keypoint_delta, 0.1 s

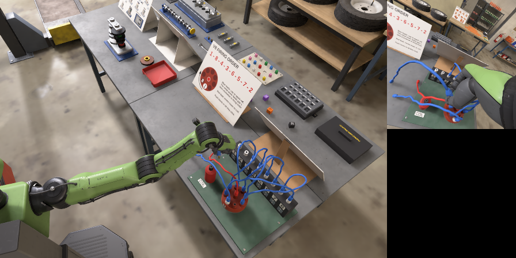R 104 956 579, -16 99 2, 90 14 41, 4, tips 16 33 124, 16 59 126, 7 45 62, -10 43 56. Base. Camera 2113, 0 81 58, 100 0 0

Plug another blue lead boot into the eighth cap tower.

R500500500504500502496499498t502519494i503481493m500500500r500501499 B484500506
